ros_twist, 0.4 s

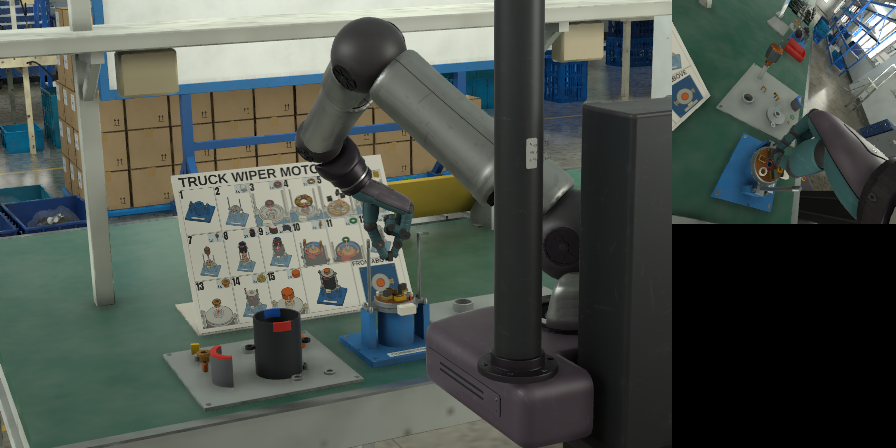R 581 16 161, 1 -4 -100, -10 -99 3, 0, tips 15 37 124, 16 55 125, 7 45 63, -10 42 56, -22 42 51. Base. Camera -1074 771 662, 90 -36 -24, -38 -93 -3

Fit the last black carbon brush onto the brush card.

twist: {linear: {x: -0.001, y: 0.001, z: -0.079}, angular: {x: 0.00, y: 0.00, z: 0.00}}
gripper: {position: 0.000}
thumb: {thumb_x: 0.000, thumb_y: 0.000, thumb_z: 0.000}
index: {index_x: 0.000, index_y: 0.000, index_z: 0.000}
middle: {middle_x: 0.000, middle_y: 0.000, middle_z: 0.000}
ring: {ring_x: 0.000, ring_y: 0.000, ring_z: 0.000}
little: {little_x: 0.000, little_y: 0.000, little_z: 0.000}
cmd_vel: {linear: {x: 0.000, y: 0.000}, angular: {z: 0.000}}
